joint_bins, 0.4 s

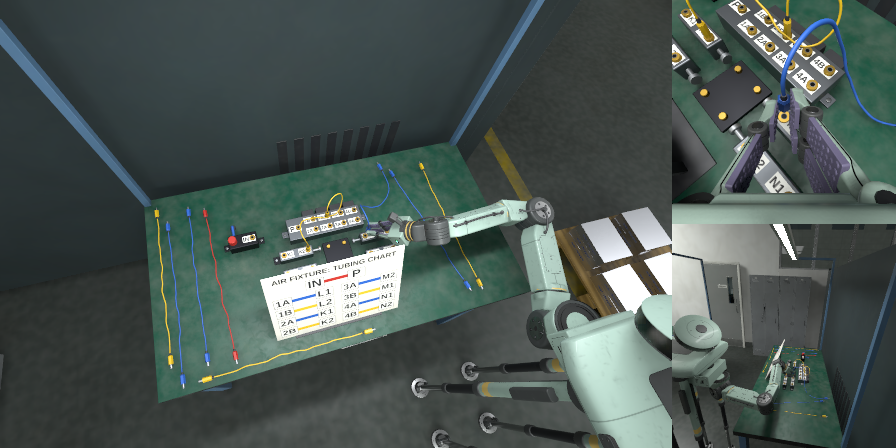R joints 22 95 -80 116 64 -66 -128, 693 390 109, 48 53 -70, 74 -67 -1, 12. Torso joints 598. Base. Camera 277 730 1189, 39 -18 -90, -27 -96 8

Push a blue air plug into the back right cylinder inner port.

128 120 118 130 115 132 132 0 128 128 128 128
